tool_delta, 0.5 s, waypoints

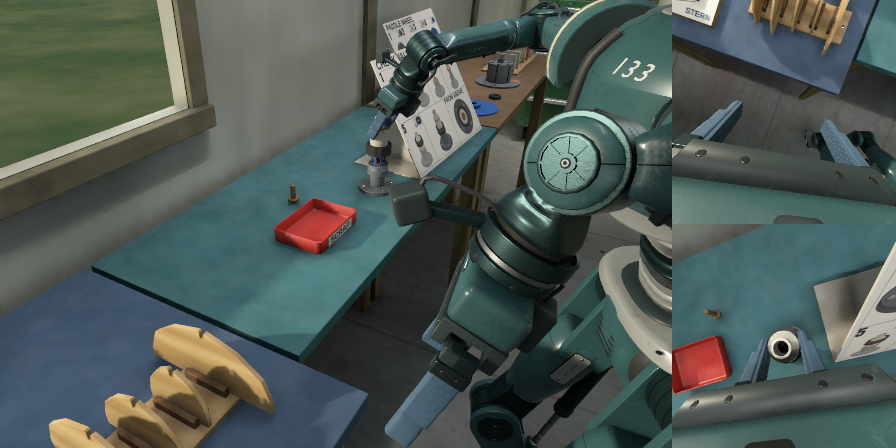R 94 396 1083, -38 88 29, 59 -1 81, 38. L 70 317 295, -41 91 4, 37 13 92, 110. Base. Camera 538, 0 51 86, 100 1 0

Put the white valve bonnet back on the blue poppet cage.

R483500530501500500490 L500500500 B500500500
